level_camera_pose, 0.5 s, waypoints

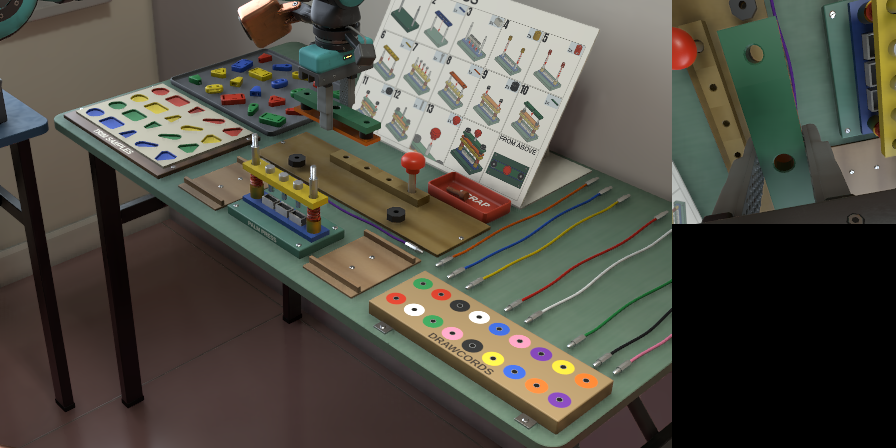R 5 671 1408, 0 100 0, -74 0 -67, 30. Base. Camera 811, 0 52 85, 100 -1 0
R501668602500600500426500433030 B500500500

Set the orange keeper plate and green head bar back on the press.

R484662584499600501426500433015
